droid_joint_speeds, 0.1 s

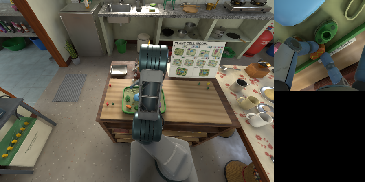R joints -47 53 29 107 -1 41 -11, 568 88 57, 5 0 -100, 99 10 5, 14, tips 0 -16 157, 119 0 143, 0 17 158, -120 0 141. Torso joints 538. Base. Camera 14 163 742, 60 0 -80, 0 -100 0

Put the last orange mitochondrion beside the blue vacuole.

[-0.01, 0.01, -0.21, 0.04, 0.00, 0.16, 0.00, 1.00, 0.000, 0.000, 0.000, -0.035, 0.000, 0.030, 0.000, 0.000, 0.000, 0.000, 0.000, 0.000, 0.001, 0.000, 0.000, 0.00]
